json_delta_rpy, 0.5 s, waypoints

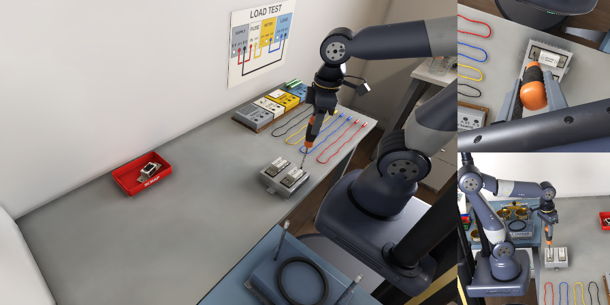R 281 69 218, -2 -1 -100, -56 83 0, 29. Base. Camera 51 693 637, 50 -57 -65, -72 -69 5

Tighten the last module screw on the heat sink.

{"arm": {"position": {"x": -0.2, "y": -0.7, "z": 5.2}, "rotation": {"roll": 0.1, "pitch": 0.1, "yaw": 10.9}, "grip": 0.00}, "base": {"forward": 0.1, "left": 0.0, "turn_left": 0.0}}
